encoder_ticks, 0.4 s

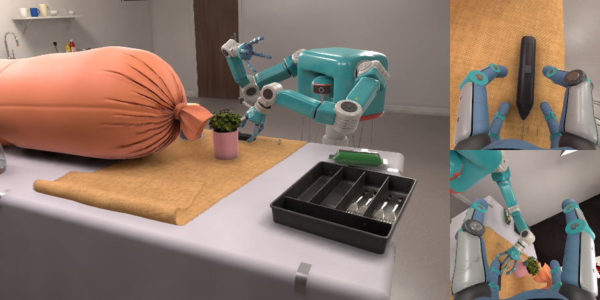R joints 54 32 -6 104 124 -77 42, 390 -85 323, -28 96 -7, 92 29 25, 126, tips 0 -73 123, 72 0 123, 0 72 123, -72 0 123. L joints 56 46 -42 98 -109 72 -35, 550 147 39, 34 -45 -83, -5 -89 46, 74, tips 0 42 123, 41 0 123, 0 -46 123, -45 0 123. Torso joints 426. Camera 1124 1551 516, -30 -89 -34, -94 33 -3
2659,2416,1978,3232,3456,1174,2531,126,0,-73,123,72,0,123,0,72,123,-72,0,123,2683,2571,1571,3167,807,2864,1648,74,0,42,123,41,0,123,0,-46,123,-45,0,123,426

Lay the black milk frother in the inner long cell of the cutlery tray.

2659,2415,1978,3232,3456,1174,2531,126,0,-73,123,72,0,123,0,72,123,-72,0,123,2798,2526,1492,3117,780,3001,1686,74,0,43,123,43,0,123,0,-44,123,-43,0,123,426
